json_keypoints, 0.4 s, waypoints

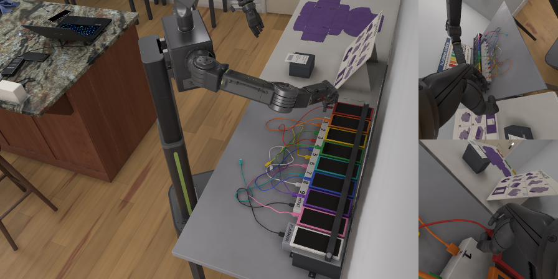R 605 -188 98, 5 -4 -100, 58 81 0, 12, tips 17 22 90, 14 57 92, 6 37 56, -8 35 50, -18 34 44. L 400 181 316, 34 -6 -94, 18 98 0, 15, tips 14 -20 91, 14 -59 92, 6 -37 62, -8 -34 56, -17 -33 50. Base. Camera -87 -1458 1370, 8 70 -71, 97 -22 -11
{"right": {"points": [598.8, -183.9, 217.3, 595.5, -201.7, 97.6, 614.3, -175.3, 97.6], "thumb": [17.4, 22.1, 90.4], "index": [14.2, 57.2, 91.9], "middle": [5.7, 37.0, 56.5], "ring": [-8.2, 35.1, 49.8], "little": [-18.3, 33.7, 44.3]}, "left": {"points": [359.2, 188.0, 428.2, 403.5, 198.0, 315.7, 397.3, 163.3, 315.7], "thumb": [14.1, -19.8, 90.7], "index": [14.0, -58.8, 91.5], "middle": [5.5, -36.5, 61.9], "ring": [-8.0, -33.6, 55.5], "little": [-17.4, -32.9, 50.1]}, "base": [0.0, 0.0, 0.000]}

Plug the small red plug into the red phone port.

{"right": {"points": [597.3, -182.6, 217.4, 593.6, -199.6, 97.6, 612.8, -173.4, 97.6], "thumb": [15.0, 21.5, 90.1], "index": [13.9, 57.2, 91.9], "middle": [5.5, 36.5, 62.6], "ring": [-8.2, 34.9, 53.7], "little": [-18.3, 34.1, 48.9]}, "left": {"points": [359.9, 187.7, 428.2, 403.9, 197.6, 315.6, 397.8, 163.0, 315.6], "thumb": [14.0, -20.0, 90.7], "index": [13.7, -59.2, 91.4], "middle": [5.6, -36.5, 62.0], "ring": [-8.1, -33.7, 54.9], "little": [-17.7, -32.9, 49.6]}, "base": [0.0, 0.0, -0.001]}
